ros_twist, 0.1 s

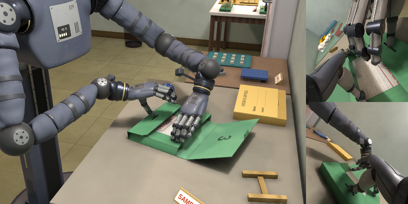R 422 101 834, 53 37 -76, 63 44 65, 72, tips 15 3 124, 21 91 126, 4 89 125, -12 90 122, -28 91 109. L 526 76 773, 1 -5 -100, 5 100 -5, 96, tips 15 38 104, 21 -130 107, 4 -131 108, -13 -131 104, -31 -125 83. Base. Camera 925 -851 1392, -44 78 -45, 87 50 0

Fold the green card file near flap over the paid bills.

right_twist: {linear: {x: -0.018, y: -0.008, z: -0.011}, angular: {x: 0.08, y: -0.02, z: -0.22}}
right_gripper: {position: 0.051}
right_thumb: {thumb_x: -0.001, thumb_y: 0.020, thumb_z: -0.003}
right_index: {index_x: 0.000, index_y: -0.027, index_z: 0.000}
right_middle: {middle_x: 0.000, middle_y: -0.033, middle_z: 0.000}
right_ring: {ring_x: 0.000, ring_y: -0.034, ring_z: 0.000}
right_little: {little_x: 0.001, little_y: -0.038, little_z: 0.000}
left_twist: {linear: {x: 0.000, y: 0.000, z: 0.000}, angular: {x: 0.00, y: 0.00, z: 0.00}}
left_gripper: {position: 0.096}
left_thumb: {thumb_x: 0.001, thumb_y: -0.010, thumb_z: 0.010}
left_index: {index_x: 0.000, index_y: 0.000, index_z: 0.000}
left_middle: {middle_x: 0.000, middle_y: 0.000, middle_z: 0.000}
left_ring: {ring_x: 0.000, ring_y: 0.000, ring_z: 0.000}
left_little: {little_x: 0.000, little_y: 0.000, little_z: 0.000}
cmd_vel: {linear: {x: 0.000, y: 0.000}, angular: {z: 0.00}}
